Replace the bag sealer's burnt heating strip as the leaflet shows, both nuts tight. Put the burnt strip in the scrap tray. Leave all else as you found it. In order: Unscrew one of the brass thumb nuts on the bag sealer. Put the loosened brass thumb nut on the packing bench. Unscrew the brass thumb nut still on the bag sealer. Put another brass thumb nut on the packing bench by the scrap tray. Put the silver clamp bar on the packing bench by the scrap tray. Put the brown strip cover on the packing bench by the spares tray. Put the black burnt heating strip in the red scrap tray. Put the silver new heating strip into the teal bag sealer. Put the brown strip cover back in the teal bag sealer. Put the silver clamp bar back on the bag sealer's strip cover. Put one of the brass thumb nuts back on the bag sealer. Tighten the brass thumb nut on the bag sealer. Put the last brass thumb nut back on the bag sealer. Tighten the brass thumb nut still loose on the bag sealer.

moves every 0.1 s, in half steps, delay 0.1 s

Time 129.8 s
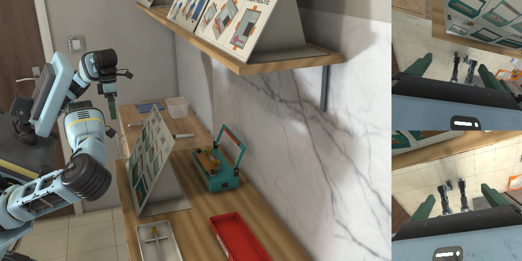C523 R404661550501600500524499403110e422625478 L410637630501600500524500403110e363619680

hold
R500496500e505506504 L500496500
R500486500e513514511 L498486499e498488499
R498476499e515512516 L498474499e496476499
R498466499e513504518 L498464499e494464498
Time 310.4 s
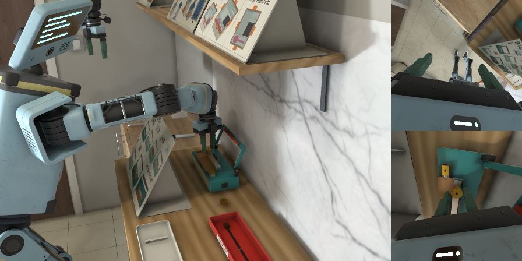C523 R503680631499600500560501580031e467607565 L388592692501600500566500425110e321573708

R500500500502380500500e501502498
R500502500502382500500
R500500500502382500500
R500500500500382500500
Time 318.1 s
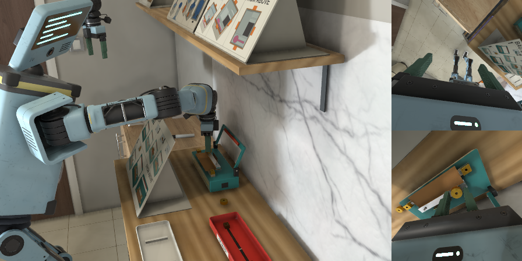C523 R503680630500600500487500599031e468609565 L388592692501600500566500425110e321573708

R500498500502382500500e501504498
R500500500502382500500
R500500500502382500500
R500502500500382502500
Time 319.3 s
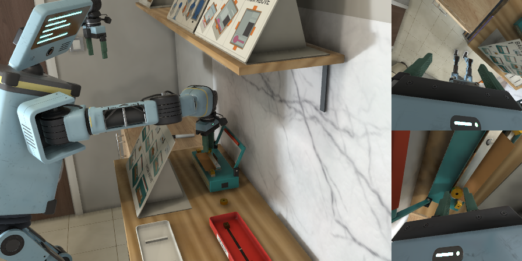C523 R503680631500600500477500403031e468613563 L388592692501600500566500425110e321573708

R500500500500382500500e500502502
R500500500502382500500
R500502500502394500500
R500508500500420500500
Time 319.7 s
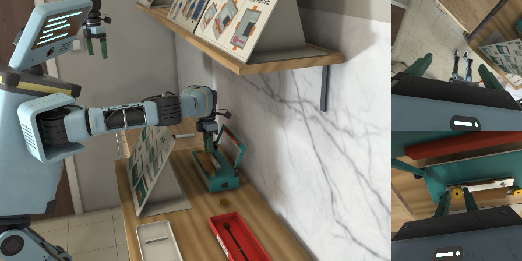C523 R503680631500600500550500414031e468614563 L388592693501600500566500425110e321573708

R500510500500448500500
R500506500500476500500
R500502500500494500469
hold
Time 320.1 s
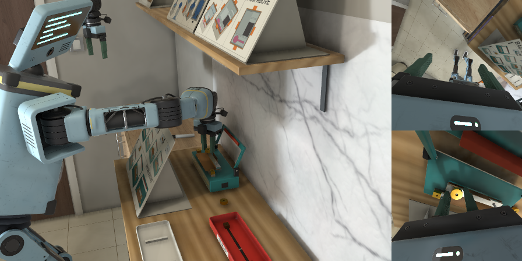C523 R503682630500600500576500435031e468615563 L388592692501600500566500425110e321573708

hold
hold
R500500500500508500500
R500500500500526500500
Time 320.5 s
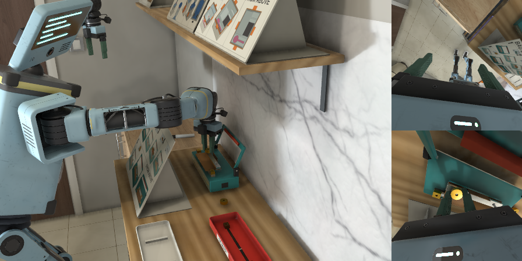C523 R503682631499600500575500434026e468615563 L388592692501600500566500425110e321573708

R500500500500554500500e500494502
R500500500498586500500
R500500500498608500500
R500500500498616500500
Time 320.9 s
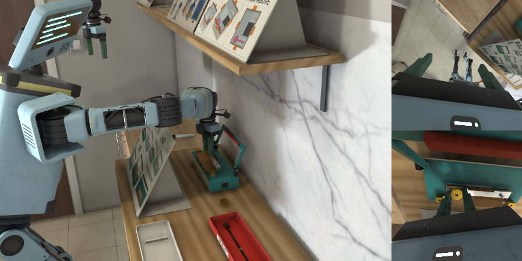C523 R503682630499600500524500403026e468614563 L388592692501600500566500425110e321573708

R500500500498618500500e499490502
R500500500498618500500
R500500500498618499500
R500500500498618499500
